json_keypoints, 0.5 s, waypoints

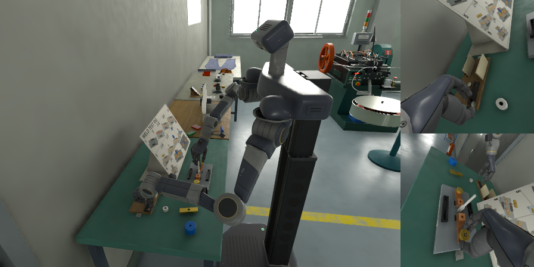R 349 -147 43, 0 0 -100, 58 81 0, 24, tips 15 28 125, 24 67 126, 6 66 126, -10 40 66, -21 39 60. L 564 192 50, 0 0 -100, -64 77 0, 25, tips 15 -27 124, 24 -67 125, 6 -67 125, -10 -40 66, -21 -39 59. Base. Camera 279 915 805, 6 -88 -47, -100 -6 -2
{"right": {"points": [348.3, -147.2, 163.1, 335.9, -164.9, 43.1, 361.4, -129.5, 43.2], "thumb": [14.6, 27.7, 124.6], "index": [24.1, 66.6, 126.4], "middle": [6.3, 66.1, 125.5], "ring": [-9.8, 40.5, 66.2], "little": [-21.4, 39.4, 59.9]}, "left": {"points": [563.0, 191.6, 170.5, 549.1, 208.9, 50.4, 577.9, 174.4, 50.5], "thumb": [15.1, -26.9, 124.3], "index": [23.6, -66.8, 125.4], "middle": [6.5, -67.0, 125.0], "ring": [-10.0, -39.9, 66.0], "little": [-21.0, -39.1, 59.4]}, "base": [0.0, 0.0, 0.000]}

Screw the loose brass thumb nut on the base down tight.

{"right": {"points": [347.9, -147.0, 161.8, 335.8, -149.0, 41.8, 359.2, -144.2, 41.8], "thumb": [19.3, 61.1, 111.3], "index": [21.4, 47.1, 119.7], "middle": [5.6, 49.6, 117.8], "ring": [-9.8, 40.5, 63.2], "little": [-20.5, 39.4, 56.5]}, "left": {"points": [563.1, 191.9, 170.3, 549.2, 209.1, 50.2, 577.8, 174.8, 50.3], "thumb": [15.6, -26.9, 124.3], "index": [23.3, -66.9, 125.4], "middle": [6.1, -66.6, 125.1], "ring": [-10.0, -40.1, 65.5], "little": [-21.1, -39.2, 58.7]}, "base": [-0.1, 0.1, 0.000]}
